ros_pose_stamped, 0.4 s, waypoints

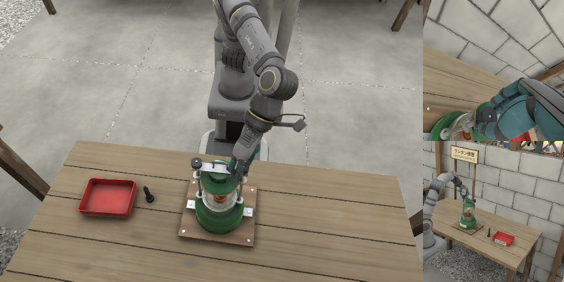R 549 56 292, -1 1 -100, 82 -58 -1, 20, tips 12 22 105, 17 54 106, 3 54 105. Base. Camera 907 44 868, -59 -11 -80, -15 99 -2
pose: {position: {x: 0.5492, y: 0.0562, z: 0.2918}, orientation: {x: -0.888, y: -0.460, z: 0.002, w: 0.007}}
gripper: {position: 0.0198}
thumb: {thumb_x: 0.0121, thumb_y: 0.0217, thumb_z: 0.1045}
index: {index_x: 0.0166, index_y: 0.0543, index_z: 0.1055}
middle: {middle_x: 0.0034, middle_y: 0.0537, middle_z: 0.1053}
base: {forward: 0.0000, left: 0.0000, turn_left: 0.000}

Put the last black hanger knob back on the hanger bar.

pose: {position: {x: 0.5496, y: 0.0565, z: 0.2917}, orientation: {x: -0.999, y: -0.046, z: -0.003, w: 0.001}}
gripper: {position: 0.0048}
thumb: {thumb_x: 0.0150, thumb_y: 0.0390, thumb_z: 0.0995}
index: {index_x: 0.0164, index_y: 0.0402, index_z: 0.1007}
middle: {middle_x: 0.0041, middle_y: 0.0506, middle_z: 0.1046}
base: {forward: -0.0001, left: 0.0000, turn_left: 0.000}
